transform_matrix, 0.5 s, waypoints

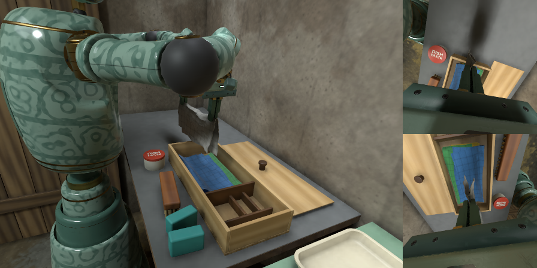R 374 -304 1035, -1 14 -99, -100 2 1, 3. L 373 -101 1035, 0 13 -99, 100 0 0, 2. Base. Camera -3 -870 1263, 47 79 -39, 86 -50 3
right matrix: -0.018 -1.000 -0.006 0.374 -0.990 0.017 0.142 -0.304 -0.141 0.008 -0.990 1.035; gripper: 0.003
left matrix: 0.001 1.000 0.004 0.373 0.991 -0.002 0.133 -0.101 0.133 0.004 -0.991 1.035; gripper: 0.002
base: 0.000 0.000 0.000

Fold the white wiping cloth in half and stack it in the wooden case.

right matrix: -0.018 -1.000 -0.005 0.374 -0.990 0.017 0.141 -0.304 -0.141 0.008 -0.990 1.035; gripper: 0.005
left matrix: 0.003 1.000 0.006 0.372 0.991 -0.003 0.134 -0.100 0.134 0.005 -0.991 1.035; gripper: 0.004
base: -0.054 -0.072 -0.137
